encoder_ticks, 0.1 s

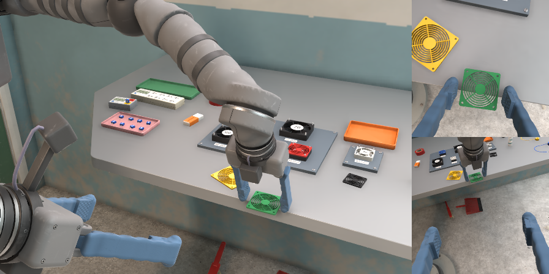R joints 37 65 -27 103 -92 79 -68, 546 -272 192, 31 75 -58, 93 -37 1, 124. L joints 90 -9 -124 37 -114 101 94, 674 70 22, 8 41 -91, 98 -20 0, 69. Camera 747 -659 537, -22 86 -47, 97 24 -1
2473,2783,1746,3226,1001,2943,1271,124,3071,1943,633,2471,753,3193,3114,69

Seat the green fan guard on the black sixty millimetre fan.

2472,2783,1746,3225,1001,2943,1271,124,3063,1933,633,2463,750,3184,3112,69
